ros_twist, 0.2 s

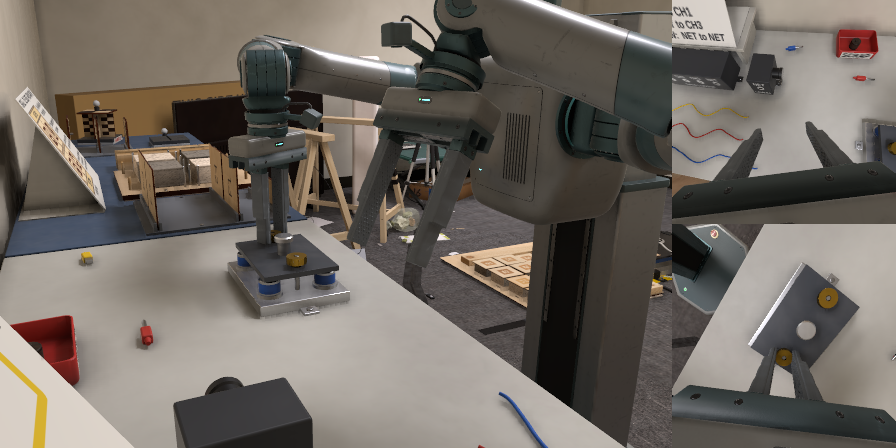R 594 16 70, 0 0 -100, 88 47 0, 27. L 572 399 170, 45 15 -88, 30 -95 0, 80. Base. Camera 842 933 371, -35 -89 -29, -93 37 -1

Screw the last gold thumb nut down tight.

right_twist: {linear: {x: 0.000, y: 0.000, z: 0.000}, angular: {x: 0.00, y: 0.00, z: -2.05}}
right_gripper: {position: 0.021}
left_twist: {linear: {x: 0.000, y: 0.000, z: 0.000}, angular: {x: 0.00, y: 0.00, z: 0.00}}
left_gripper: {position: 0.080}
cmd_vel: {linear: {x: 0.000, y: 0.000}, angular: {z: 0.00}}
